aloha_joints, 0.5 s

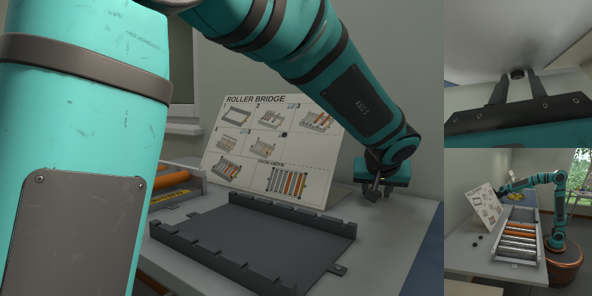R joints 26 9 106 41 27 -56, 813 -289 16, 72 -1 -69, 2 100 0, 38. Camera 14 -207 248, 91 39 -16, 39 -92 -1
[0.451, 0.159, 1.852, 0.717, 0.478, -0.972, 0.34]

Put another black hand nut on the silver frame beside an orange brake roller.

[0.451, 0.160, 1.851, 0.717, 0.479, -0.971, 0.00]
